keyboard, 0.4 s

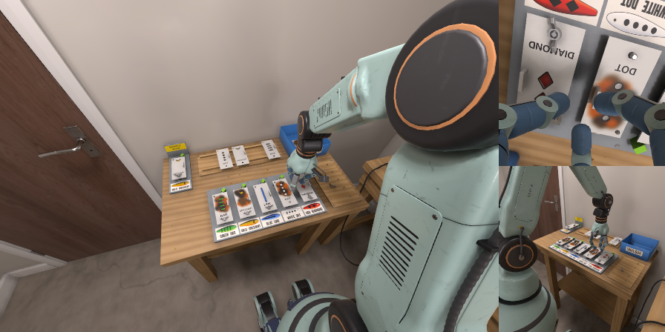R 171 550 391, 1 100 0, -100 1 -1, 24, tips 0 -20 147, 18 10 146, -17 10 146. Base. Head -16 50. Camera 621, 0 77 64, 100 0 0

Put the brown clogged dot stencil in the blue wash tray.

> a14 f35 s2 q12
